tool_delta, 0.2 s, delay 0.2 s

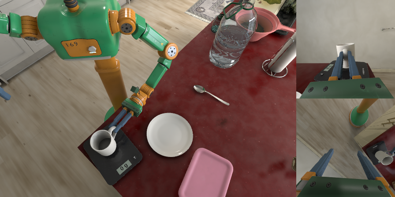R -513 457 284, 0 100 0, 100 0 6, 80. L -157 642 246, -55 -12 -83, -83 0 55, 14. Camera 755, -3 86 51, 100 4 0

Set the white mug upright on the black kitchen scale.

R500500500500500500500 L475494494500502501486
